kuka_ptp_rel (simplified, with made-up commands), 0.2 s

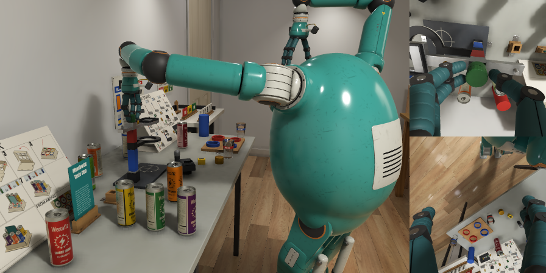R joints 6 146 43 115 -26 88 141, 243 -183 462, 0 0 -100, 0 100 0, 126, tips 0 -75 146, 12 74 147, -12 74 147. L joints 89 68 -68 66 -86 98 146, 548 399 267, 0 3 -100, -61 79 2, 33, tips 0 25 145, 12 -25 146, -12 -25 146. Torso joints 484. Base. Camera -602 1010 523, 74 -62 -25, -64 -77 0

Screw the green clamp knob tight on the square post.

L: PTP_REL {A1 0.20, A2 -0.38, A3 -0.14, A4 -0.75, A5 0.15, A6 0.40, A7 12.52}
L: GRIP(25.2)
L: SET_thumb({thumb_x 0.0, thumb_y -2.8, thumb_z 0.0})
L: SET_index({index_x 0.0, index_y 2.0, index_z 0.0})
L: SET_middle({middle_x 0.0, middle_y 2.7, middle_z 0.0})
